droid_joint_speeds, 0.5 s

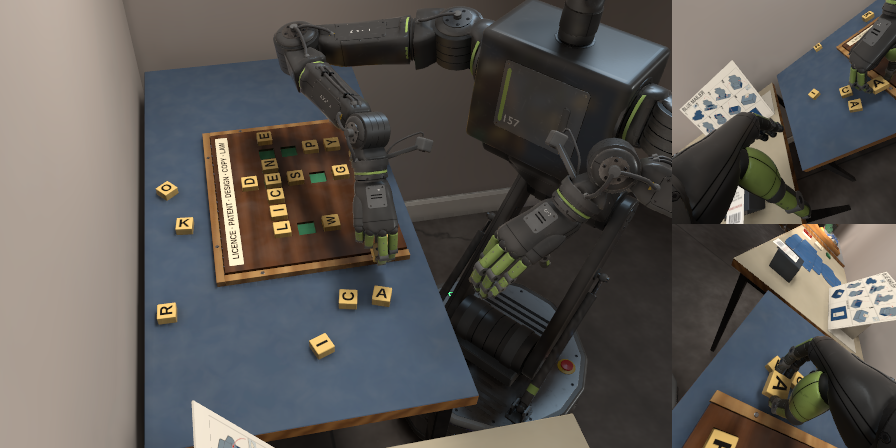R joints 76 57 -85 130 64 -55 27, 391 -113 77, 0 0 -100, 64 77 0, 29, tips 15 23 124, 24 67 126, 7 68 125, -10 40 58, -21 39 52. L joints 99 58 -79 131 79 -74 46, 403 142 221, 1 0 -100, -87 50 -1, 96, tips 15 12 123, 21 -106 124, 4 -106 125, -13 -107 122, -28 -104 102. Torso joints 364. Base. Camera 1100 395 1016, -53 -46 -71, -66 75 0

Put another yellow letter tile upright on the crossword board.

[-0.09, 0.72, 0.04, -0.34, 0.94, 0.27, -1.42, 0.85, 0.000, 0.000, 0.000, 0.000, 0.000, 0.000, 0.000, 0.000, 0.000, -0.002, 0.001, -0.001, -0.001, 0.002, -0.002, 0.00, 0.00, 0.00, -0.01, 0.00, 0.00, -0.01, 0.00, 0.000, 0.000, 0.000, 0.000, 0.000, 0.000, 0.000, 0.000, 0.000, 0.000, 0.000, 0.000, 0.000, 0.000, 0.000, -0.002, 0.000, 0.000, 0.000]
